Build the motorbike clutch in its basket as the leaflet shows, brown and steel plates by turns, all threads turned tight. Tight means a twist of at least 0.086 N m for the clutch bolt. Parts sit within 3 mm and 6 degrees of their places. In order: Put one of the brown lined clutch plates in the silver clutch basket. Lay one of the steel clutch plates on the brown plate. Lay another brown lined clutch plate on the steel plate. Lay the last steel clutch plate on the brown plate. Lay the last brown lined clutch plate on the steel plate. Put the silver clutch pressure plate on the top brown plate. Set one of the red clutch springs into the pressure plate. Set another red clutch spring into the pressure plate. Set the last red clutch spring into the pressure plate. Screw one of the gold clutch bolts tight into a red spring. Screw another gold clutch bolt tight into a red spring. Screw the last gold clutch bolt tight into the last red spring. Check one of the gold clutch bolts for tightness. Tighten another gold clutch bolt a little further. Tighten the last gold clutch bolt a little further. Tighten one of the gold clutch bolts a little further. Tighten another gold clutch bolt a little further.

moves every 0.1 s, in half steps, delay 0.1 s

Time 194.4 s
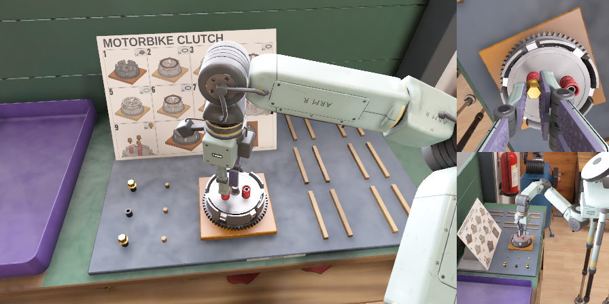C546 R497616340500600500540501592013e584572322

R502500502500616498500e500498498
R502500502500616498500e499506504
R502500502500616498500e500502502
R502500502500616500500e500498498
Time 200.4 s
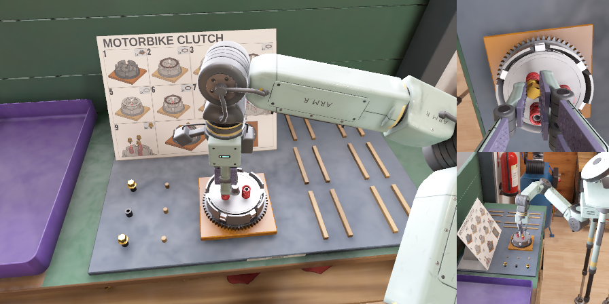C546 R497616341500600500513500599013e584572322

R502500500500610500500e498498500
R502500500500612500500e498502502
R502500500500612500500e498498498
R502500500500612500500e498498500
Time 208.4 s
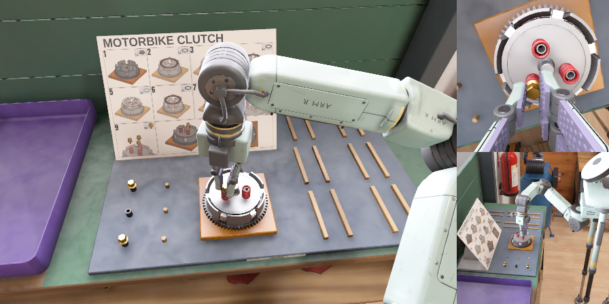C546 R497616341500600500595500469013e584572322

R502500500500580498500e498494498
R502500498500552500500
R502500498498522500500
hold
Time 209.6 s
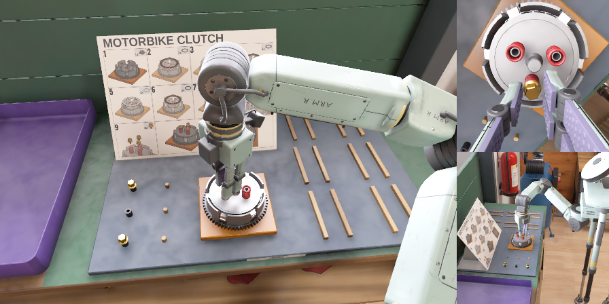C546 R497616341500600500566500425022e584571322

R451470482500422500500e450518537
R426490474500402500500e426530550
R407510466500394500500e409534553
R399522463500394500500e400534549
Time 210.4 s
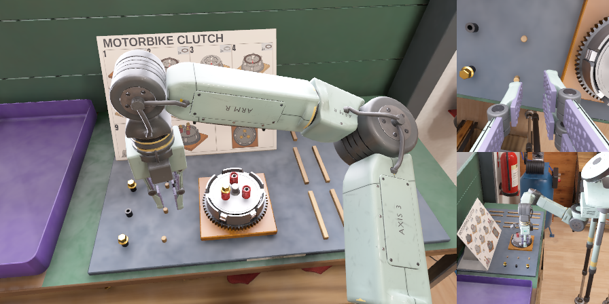C546 R467615330501600500593499538022e553580336

R409538465500410502500
R426540472500428502500
R448542483500450502500
R473534490502472502500
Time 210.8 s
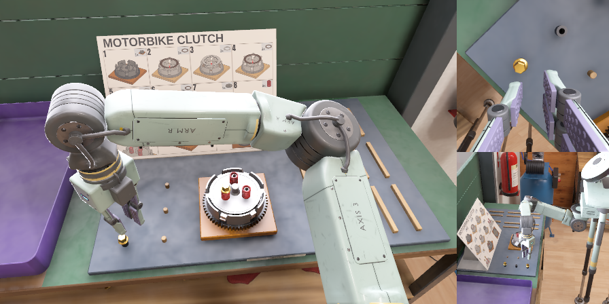C546 R449623323501600499553500585022e535583338

R490516498
R498504500
hold
hold
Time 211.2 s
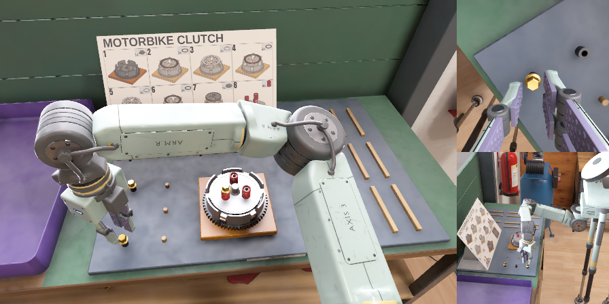C546 R445627321500600500542500591022e531586338

R500514500500500500500
R500526500500498500500
R500530500
R502522500
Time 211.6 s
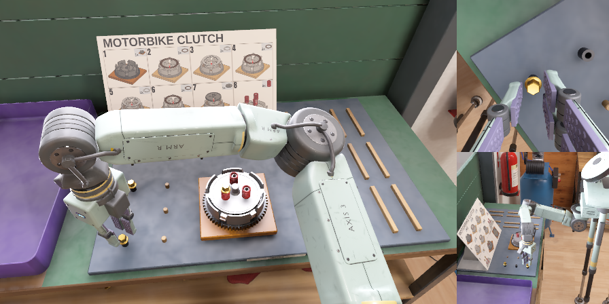C546 R445630321500600500541500591022e532587339

hold
R500502500
hold
hold
R500500500500500500487
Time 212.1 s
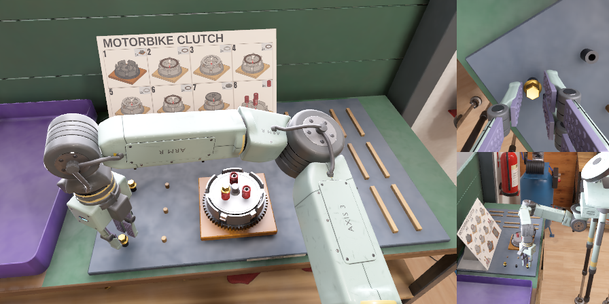C546 R445632322500600500541500591022e532589339

hold
hold
hold
hold
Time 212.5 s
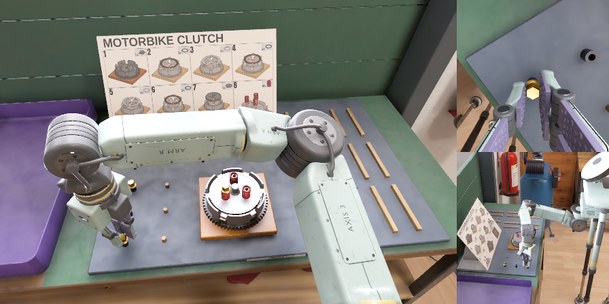C546 R445632322500600500541500591014e532589339

hold
R500490500500496500500
R500470500500492500500
R510448502500472500500
R527434508500440500500e524460491
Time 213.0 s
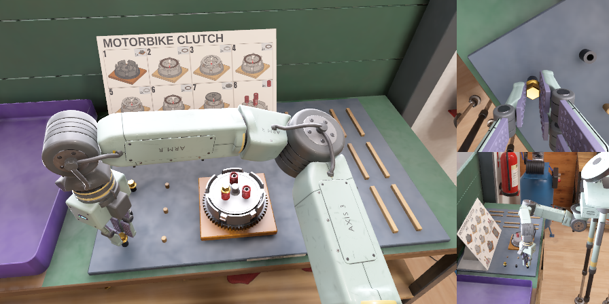C546 R445630322500600500539500592013e532588339

R550432516500414500500e546466493
R571440523500404500500e567470493
R586452528498402498500e578486496
R596462532500404498500e590482490
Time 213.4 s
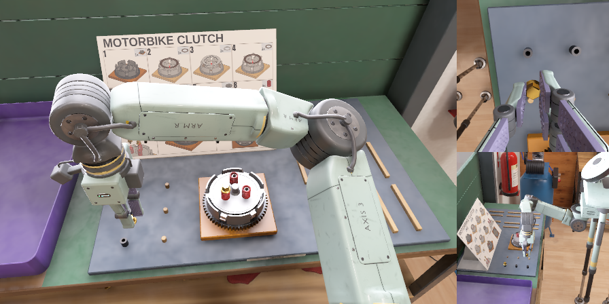C546 R454617324499600500487500599013e540581337

R597470532500406498500e593488486
R599472533500408498500e594486481
R600474531498410498500e593486474
R601474533498408498500e592490470
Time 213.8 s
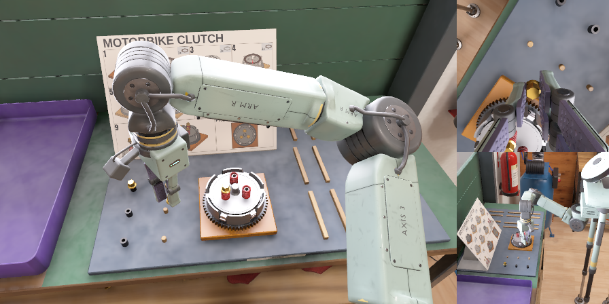C546 R474610331499600500429499570013e559579335

R599474533500408498500e589494465
R599478533500410498500e586492461
R592490529500416498500e580490457
R581510525500426500500e571500462
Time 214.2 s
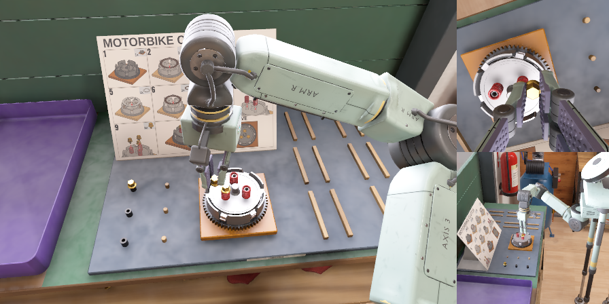C546 R495605337500600500401500513013e578577328

R559528520500442500500e557508469
R534538511500466500500e536518485
R515532505500486498500e515516497
R504518501
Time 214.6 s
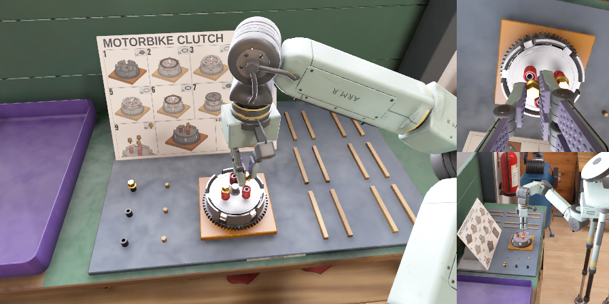C546 R507609341499600500404499473013e590578322

hold
hold
R500510500
R500520500
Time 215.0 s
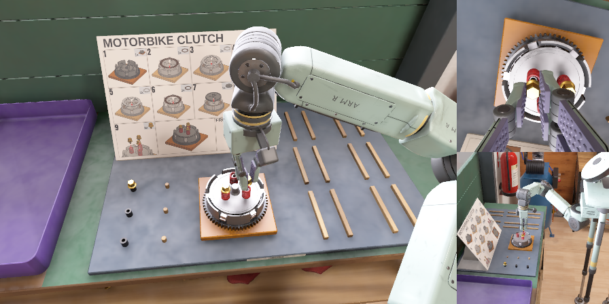C546 R508611341500600500404500472013e591580322

R500522500
R500514500500506500500
R500508500500532500500
R500502500500560500500
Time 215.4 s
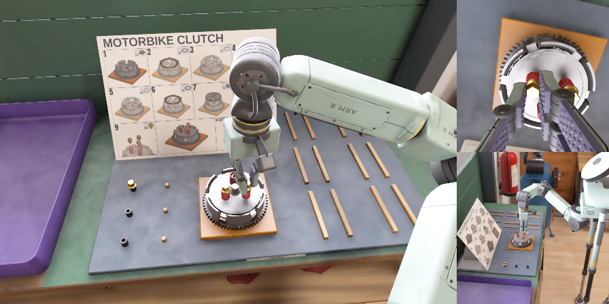C546 R508615341500600500403500475014e592581322

R500502500500586500500
R500502500500602500500e506450469
R502502500500610500500e503462476
R502502500500608500500e501478486
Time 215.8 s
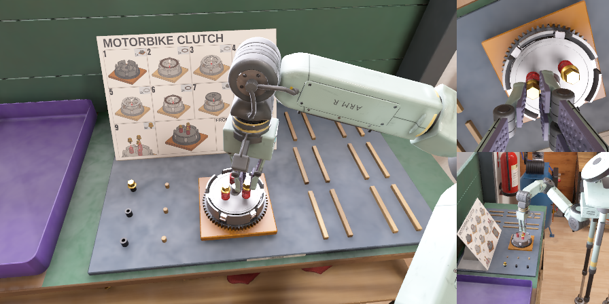C546 R508615341500600500407500537013e593574318

R502502500500608500500e500496498
R502502500500610500500e500498498
R502502500500612500500e500500500
R502502500500610500500e499508504
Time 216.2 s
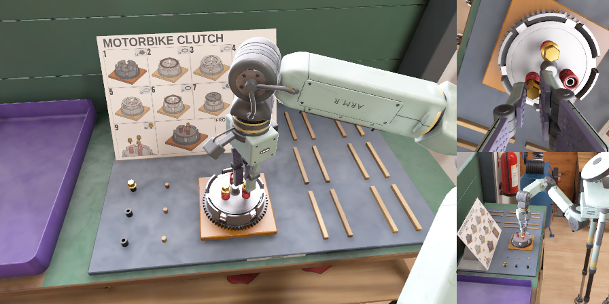C546 R508615341500600500459500591013e593571316

R502502500500610500500e500504502
R502502500498612500500e500502500
R502502500498612500500e500500500
R502502500500612500500e500496498
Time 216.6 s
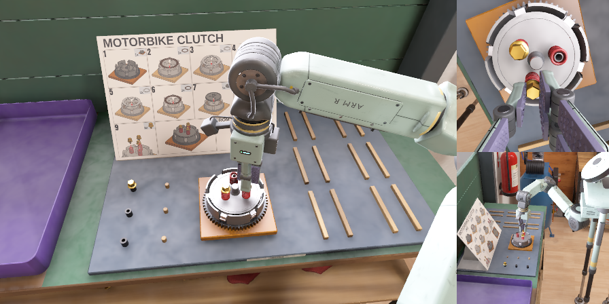C546 R508615342500600500535500594013e593572316

R502502500500610500500e500500500
R502502500500610500500e500498498
R502502500500610500500e500500500
R502502498500610500500e499508506
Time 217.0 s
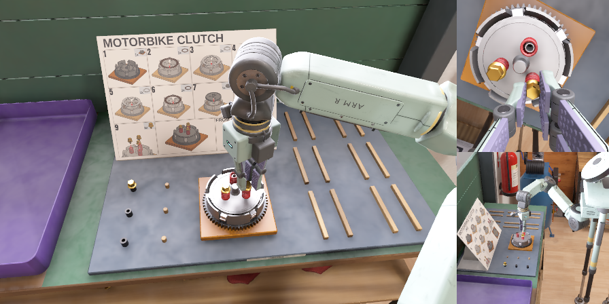C546 R508615342499600500591500542013e593571316

R500502498498610500500e500504502
R500502500498610500500e498500500
R500502500500608500500e500502502
R500502500500610500500e500496498
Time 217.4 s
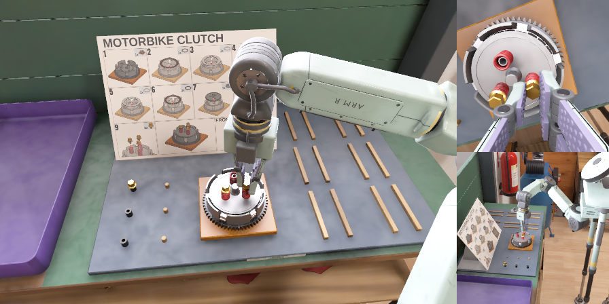C546 R508615342500600500594500466013e593571316

R500502500500610500500e500500500
R500502500500610500500e500488492
R500502500500610500500e500488492
R500502500500604500500e500486492
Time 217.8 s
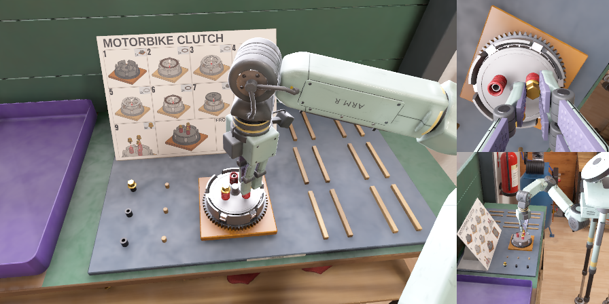C546 R508615342500600500543500410013e593570315

R500502500498568500500
hold
R500502500500504500500
hold
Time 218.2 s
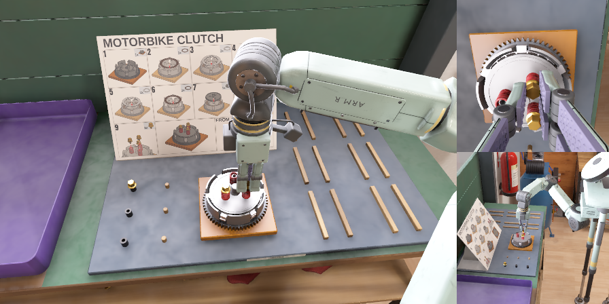C546 R508615342500600500505500400013e593568314

hold
R500502500500468500510
R500502500500436500508
R500502500500408500500e498548530
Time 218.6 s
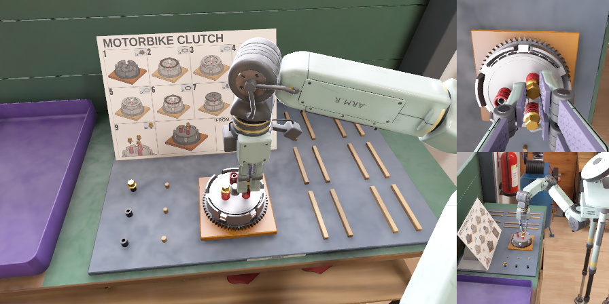C546 R508615342500600500518500402015e593569314

R500500500500394500500
R500500500500388500500
R500500500500388500500e495524515
R500500500500386500500e497504504
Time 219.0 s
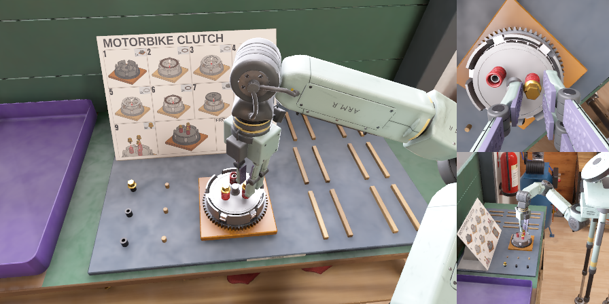C546 R508615342500600500580500440022e592579320

R500500500500388500500e498502502
R500500500500386500500e500500500
R500500500500384500500e500502502
R500498500502384500500e500498500
